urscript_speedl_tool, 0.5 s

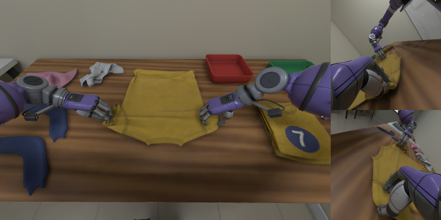R 183 419 270, 0 100 0, -100 0 8, 38, tips 15 21 124, 21 73 125, 4 73 126, -13 74 122. L -229 405 275, 42 91 -1, -91 42 3, 0, tips 15 -49 120, 22 -58 126, 3 -56 126, -13 -50 121. Base. Head 0 52. Camera 435, 0 78 62, 100 0 0

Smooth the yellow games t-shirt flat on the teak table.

speedl(in_tool([0.023, -0.001, 0.001, 0.00, 0.00, 0.00]), a=5) # right
rq_move(156) # right
set_thumb([0.000, 0.000, 0.000]) # right
set_index([0.000, 0.000, 0.002]) # right
set_middle([0.000, 0.000, 0.000]) # right
set_ring([0.000, 0.000, 0.000]) # right
speedl(in_tool([0.062, -0.007, 0.005, -0.08, 0.01, -0.01]), a=5) # left
rq_move(255) # left
set_thumb([0.000, 0.000, 0.000]) # left
set_index([0.000, 0.000, 0.000]) # left
set_middle([0.000, 0.000, 0.000]) # left
set_ring([0.000, 0.000, 0.000]) # left
set_base([0.000, 0.000, 0.000])
set_head([0.00, 0.00])
